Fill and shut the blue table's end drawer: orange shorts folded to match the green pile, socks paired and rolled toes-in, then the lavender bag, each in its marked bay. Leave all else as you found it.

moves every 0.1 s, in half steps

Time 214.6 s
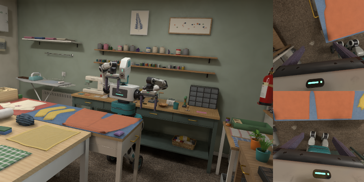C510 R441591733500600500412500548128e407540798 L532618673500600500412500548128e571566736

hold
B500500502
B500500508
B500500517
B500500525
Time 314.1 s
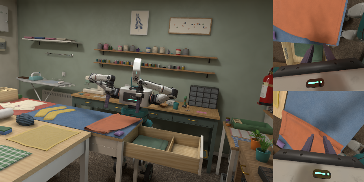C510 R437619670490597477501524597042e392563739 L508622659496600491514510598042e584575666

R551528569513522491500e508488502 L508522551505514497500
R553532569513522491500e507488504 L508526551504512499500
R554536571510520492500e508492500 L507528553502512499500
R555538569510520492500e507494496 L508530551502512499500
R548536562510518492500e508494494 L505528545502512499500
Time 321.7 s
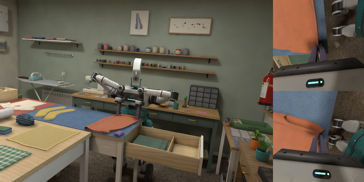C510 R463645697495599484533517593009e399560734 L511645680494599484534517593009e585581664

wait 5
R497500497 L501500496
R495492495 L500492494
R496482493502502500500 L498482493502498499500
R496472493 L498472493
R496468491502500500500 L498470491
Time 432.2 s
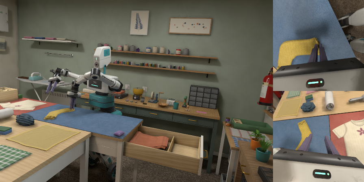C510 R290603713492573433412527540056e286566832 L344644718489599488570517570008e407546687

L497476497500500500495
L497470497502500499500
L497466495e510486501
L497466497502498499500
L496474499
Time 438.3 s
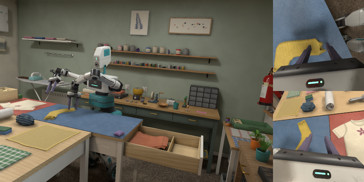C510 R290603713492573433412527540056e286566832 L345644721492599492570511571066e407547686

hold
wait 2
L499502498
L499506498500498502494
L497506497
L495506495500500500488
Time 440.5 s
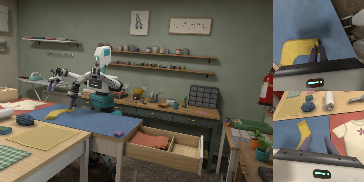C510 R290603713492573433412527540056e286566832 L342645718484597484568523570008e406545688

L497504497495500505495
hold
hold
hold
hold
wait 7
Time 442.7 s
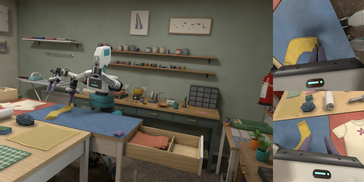C510 R290603713492573433412527540056e286565832 L341634716489599489569516571005e409543687

hold
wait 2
L499492498500502498500
L497482495
L497474495502502499500
L498468493502504499500
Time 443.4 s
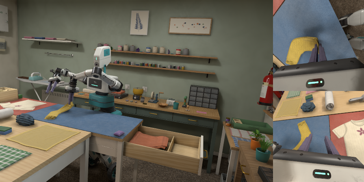C510 R290603713492573433412527540056e286565832 L340630715490599490570515570005e410543686

L495458488502504499500
L493452486501504496500
L492452483501506496500e507486504
L492454483502506499500e507486504
L492456482502504499500
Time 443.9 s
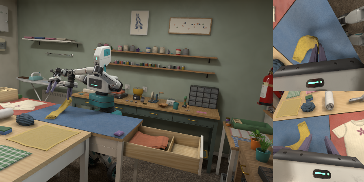C510 R290603713492573433412527540056e286565832 L338617711491599492574512566005e412540686

L493456480503506497500
L493456480503508497500
L493460478501508496500
L497460472500508498500
L500458469500510498500
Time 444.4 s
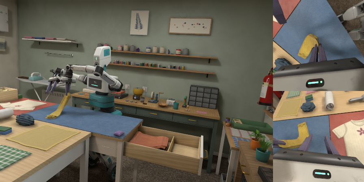C510 R290603713492573433412527540056e286565832 L337606705493600494579509561005e413539686

L503458466500510498500e508492500
L505462464503510497500e508492502
L506464460503510497500
L508468461500510498500
L508472461500508498500
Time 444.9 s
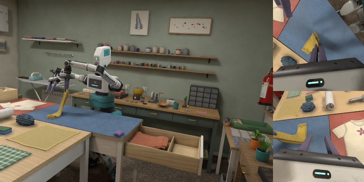C510 R290603713492573433412527540056e286566832 L338594694495600497585506553005e415538686

L508474461501508496500
L510476459501508496500
L512478460500506498500
L515478458500506498500
L515480456501506496500
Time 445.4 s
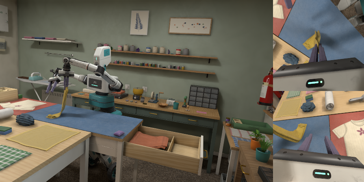C510 R290603713492573433412527540056e286566832 L341588683497600498588503548005e416539684

L518484455501506496500
L520486455501506496500
L519486459500506498500e504496499
L515490465500504498500
L511494472500502498500
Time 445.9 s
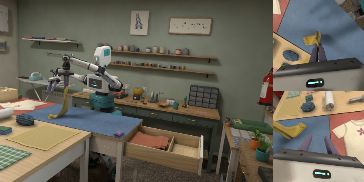C510 R290603713492573433412527540056e286566832 L346584671500600500590500543005e417539684

L509498482500502498500
L504498491
hold
L500500500
hold
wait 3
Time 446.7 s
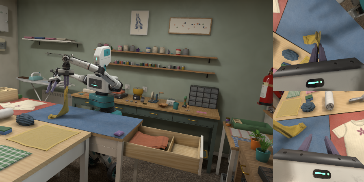C510 R290603713492573433412527540056e286566832 L347584669501600500591499542005e417540683

R501500496
R501498486495496503500
R505496470488492507500
R512494453481488512500
R524490438474484514500e490522481
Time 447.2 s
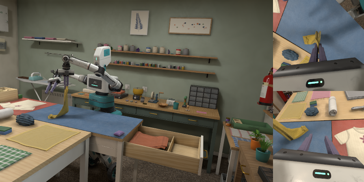C510 R292602705492565424408524530056e286566830 L347584669501600500591500542005e417540683

R536486431467478514500e489532477
R551480430463472515500e491530479
R570474433459468516500e491534477
R586472443455464513500e493536478
R597470460456462512500e494540482
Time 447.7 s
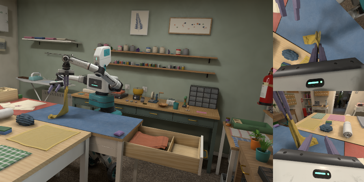C510 R310596687511533406401515494056e283575823 L347584669500600500591499542005e417539683

R603468476456462510500e496544483 Le502500500
R601470492461464507500e498544485 Le500500500
R589474506466468506500e501540490
R575478513472474505500
R558484515479480501500
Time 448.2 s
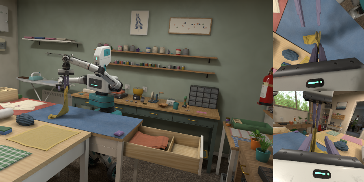C510 R335589687538504408408502462056e282586820 L347584669500600500591499542005e417539683

R535490509487486501500
R514496503
R504500501498498500500
hold
R498500500
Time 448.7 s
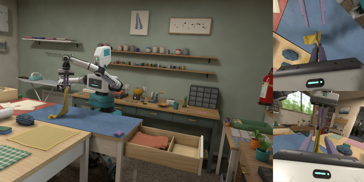C510 R338588688542500409409500458056e283588819 L347584669501600500591499542005e417539683

hold
hold
L499500504
L496500507
L495500513
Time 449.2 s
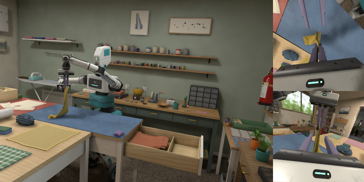C510 R338588688542500409409500458056e283587819 L346584670501600500591499542005e417539683

L491500518
L490500522
L487500528500502500500
L486500530
L486500530
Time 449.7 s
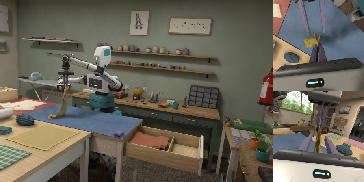C510 R338588688542500409409500458056e283587819 L343584677500600500591500542005e415539685

L486500530
L486500530
L486500530
L487500528e492492515
L487500528
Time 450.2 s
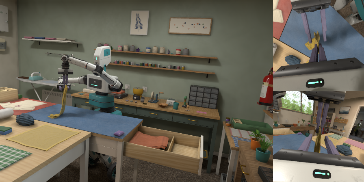C510 R338588688542500409409500458056e283587819 L340584685501600500591500542005e411538688

L486500530
L486500530
L486500530
L487500528
L487500528
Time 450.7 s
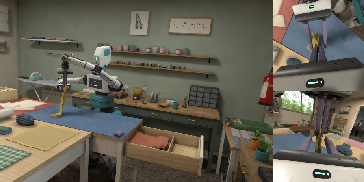C510 R338588688542500409409500458056e283587819 L336584693501600500591499542005e408538692

L487500526500500502500
L490500522
L494500517
L495500513
L496500507
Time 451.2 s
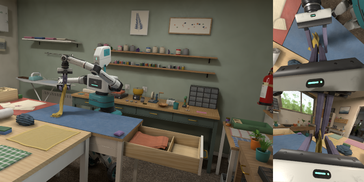C510 R338588688542500409409500458056e283587819 L333584699500600500591500542005e406538694

hold
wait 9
R500500500500500500460
R500500500500500500460
R500500500500500500460
hold
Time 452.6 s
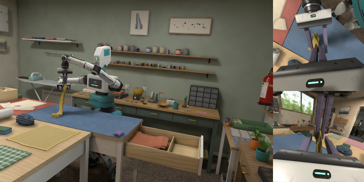C510 R338588688542500409409500458056e283587819 L333584699500600500591500542005e406538695

hold
R500500500500500500460
R500500500500500500480
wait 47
L500500500500500500525
hold
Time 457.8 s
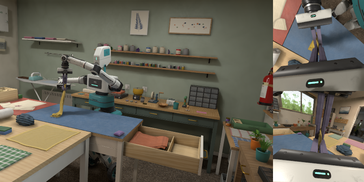C510 R338588688542500409409500458005e283587819 L333584698499600500591501542005e406538695

hold
hold
hold
hold
hold
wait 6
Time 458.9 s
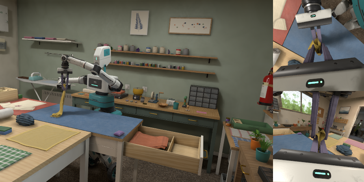C510 R338588688542500409409500458005e283587819 L333584698500600500591501542030e406538695

L500492500
L500484500500500502500
L500478500499500504500
L500472498497498503540
L501468496497498505540e512480509
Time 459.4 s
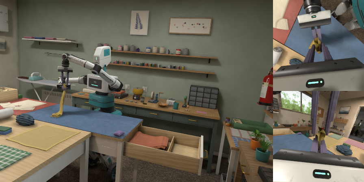C510 R338588688542500409409500458005e283587819 L333580698498600499591502542030e406536696

L503470495498500508540e518480502
L506472491499500510540
L509476490503500511540
R500500500 L515478489503502511540
L520480486503502511524
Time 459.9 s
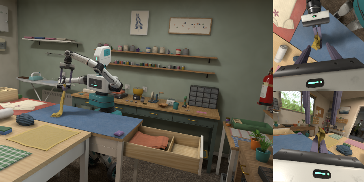C510 R338588688542500409409500458005e283587819 L336572696488599499590511542070e414532692

L525484482505502512500
L528486478505502512500
L528490478504500509500
L523494481504500507500
L518498484502500507500e535500482
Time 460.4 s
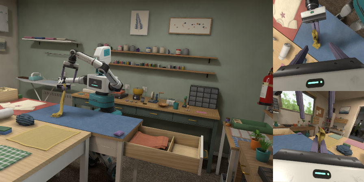C510 R338588688542500409409500458005e283587819 L343568691478597503589519541094e427532683

L516500487501500504500
L510498494501500502500
hold
hold
hold
hold
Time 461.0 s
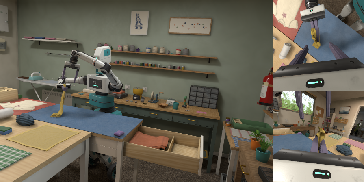C510 R338588688542500409409500458005e283588819 L345568689476597504589521542094e431532681

hold
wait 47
R500500500504500493500
R500500500509500482500
R500500500513500472500
R500500500517500467500
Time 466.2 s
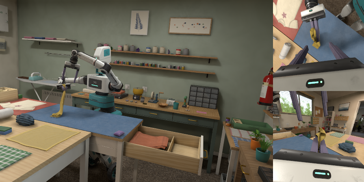C510 R338588688542500409410514458005e283587819 L345568689476597504589521542094e430532681

R500500500521500458500
R500500500523500450500
R500500500524500446500
R500498500526500447500
R500500500526500447500
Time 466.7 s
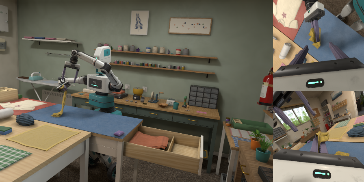C510 R338588688542500409429562467005e282587819 L345568689476597504589521542094e430532681

R500500500526500447500
R500500500526500447500
R500500500524500446500
R502500500524500446500
R502500500526500447500e498484500 Le498500500
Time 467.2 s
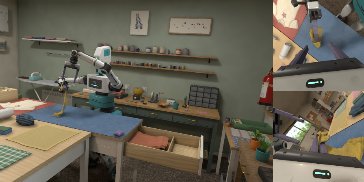C510 R338588688542500409471595486005e283588819 L345568689476597504589521542094e430532681

R500500500525500449500
R498498500523500448500e502516500 Le500500498
R500500500526500447500
R500502500526500447500
R500500500524500446500
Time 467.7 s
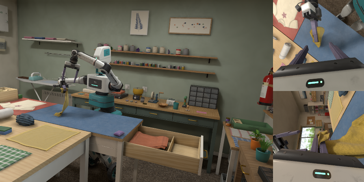C510 R338588688542500409522597511005e283588819 L345568689476597504589521542094e430532681

R500500500524500446500
R500500500524500446500
R500498500526500447500
R500498500525500449500
R500500500525500449500
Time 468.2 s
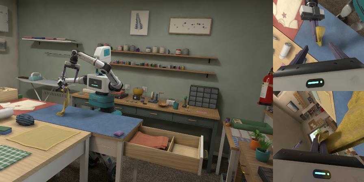C510 R338588688542500409563572529005e283588819 L345568689476597504589521542094e430532681

R500500500524500446500
R500500500524500446500
R500500500526500447500
R500500500526500447500
R500500500524500446500
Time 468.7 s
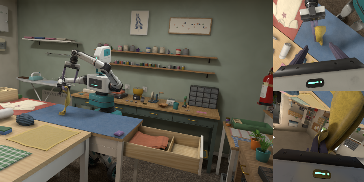C510 R338588688542500409588523541005e283588819 L345568689476597504589521542094e430532681

R500500500524500446500
R500500500525500449500
R500500500525500449500
R500500500522500454500
R500500500518500463500
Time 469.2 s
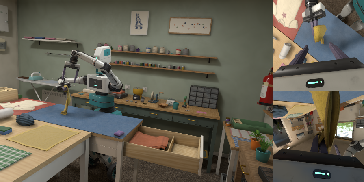C510 R338588688542500409584463539005e283588819 L345568689476597504589521542094e430532681

R500500500513500472500
R500500500509500480500
R500500500505500489500
hold
hold
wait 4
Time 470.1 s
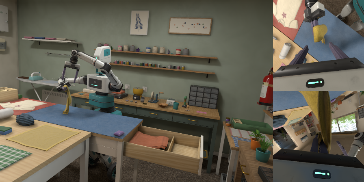C510 R338588688542500409577447536005e283588819 L345568689476597504589521542094e430532681

R502498500501500494500
R504498499505500489500
R507500498506498485500
R509498498507498481500
R510498501508498475500
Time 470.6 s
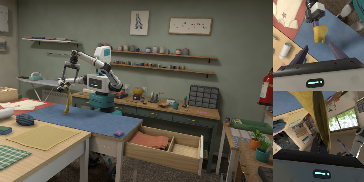C510 R340588688543498410569436534005e283589818 L345568689476597504589521542094e430532681

R511498499509496471500
R511498499510496469500
R511496499510498469500
R511496499510498469500
R511496499512496470500
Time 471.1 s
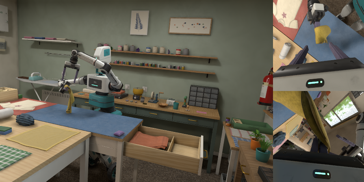C510 R343587687545494411546416529005e283594817 L345568689476597504589521542094e430532681

R509496498512496470500
R509496498510496469500
R506496500510496469500
R506496500511496472500
R506496500511496472500
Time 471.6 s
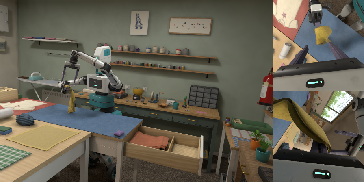C510 R345586687546490412519404520005e284598815 L345568689476597504589521542094e430532681

R506496500510498469500
R504496499510496469500
R504496499512496470500
R504496499512496470500
R504494499510496469500
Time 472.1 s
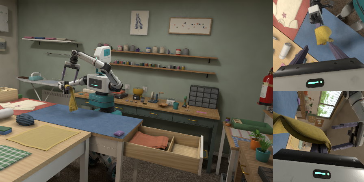C510 R346585687546486412489401510005e285603814 L345568689476597504589521542094e430532681

R502496500510496469500
R500496500510496469500
R500496500510496469500
R500496500510496469500
R500494500510496469500
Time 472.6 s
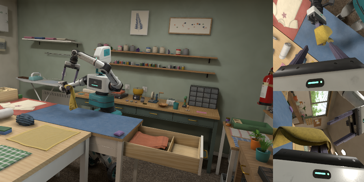C510 R347584687544481412461408500005e287609814 L345568689476597504589521542094e430532681

R500496500512494470500
R498496500512494470500
R496496499510496469500
R496496501510496469500
R496496501510496469500
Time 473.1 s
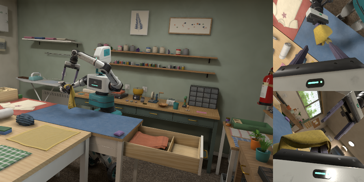C510 R346582687542477412436424489005e289613814 L345568689476597504589521542094e430532681

R496496501510496469500
R496498501510494469500
R494496500508494469500
R492496500508496467500
R491498502510496468500
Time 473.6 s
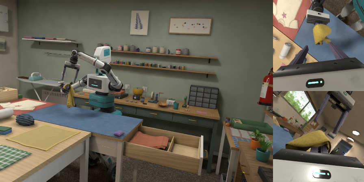C510 R344581687539472412417448480005e292618814 L345568689476597504589521542094e430532681

R491498502510494469500
R489498501508494469500
R489500501508496469500
R489500501508496469500
R489498501508494469500
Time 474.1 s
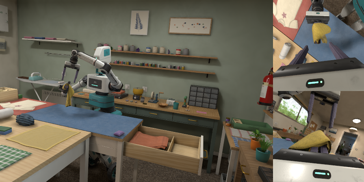C510 R341581687534469411407477472005e295624816 L345568689476597504589521542094e430532681

R487498501508494469500
R485500500508496469500
R487502503507496473500
R489502501505496479500
R492500500504498483500
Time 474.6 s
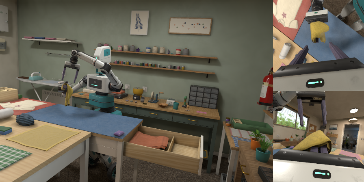C510 R338581688530466411405501467005e298627817 L345568689476597504589521542094e430532681

R496500501503498488500
R498500501501498494500
hold
hold
hold
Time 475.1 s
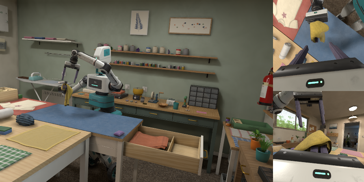C510 R337581688529466411406507466005e299628817 L345568689476597504589521542094e430532681

hold
hold
hold
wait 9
R500500500500500498500
R500500500502498492500
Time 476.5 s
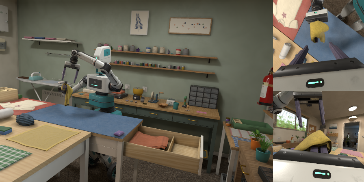C510 R337581688529466411406508466005e299628817 L345568689476597504589521542094e430532681

R500500500504494484500
R500500500507492479500
R500500500509490473500
R500498500511486466500
R500500500514484460500
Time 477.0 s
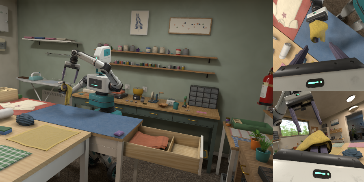C510 R337581688529465411416534459005e299628817 L345568689476597504589521542094e430532681

R500500500515484458500
R500500500515484458500
R500500500515484458500
R500500500513484458500
R500500500513484458500
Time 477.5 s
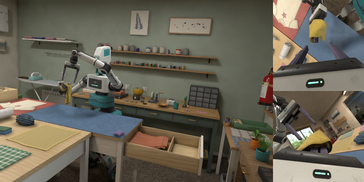C510 R337581688529466411444569455005e299628817 L345568689476597504589521542094e430532681

R500500500514484460500
R500500500514484460500
R500500500515484458500
R500500500513484458500
R502500500513484458500
